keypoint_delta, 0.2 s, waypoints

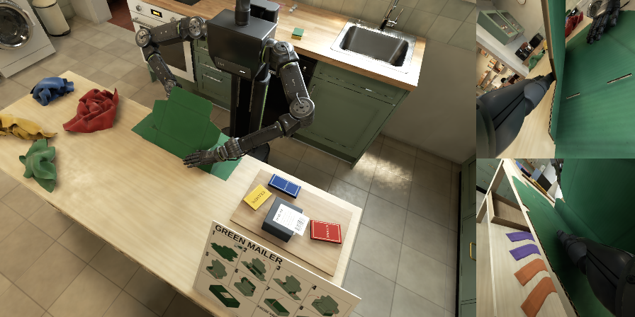R -248 983 909, 5 96 -28, 20 -28 -94, 25, tips 47 87 63, 23 120 81, 4 130 85, -15 121 82, -33 102 74. L -104 928 635, -20 98 1, 98 20 -8, 28, tips 50 -84 64, 22 -121 81, 4 -129 85, -15 -122 82, -34 -104 70. Base. Camera 1769, 4 81 59, 100 -5 0

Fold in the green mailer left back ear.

R500512497502499503496512529t500500500i498491509m503474520r503487511l500502497 L483476466495500506486494505t503501500i500500500m500500500l500500500 B500500500
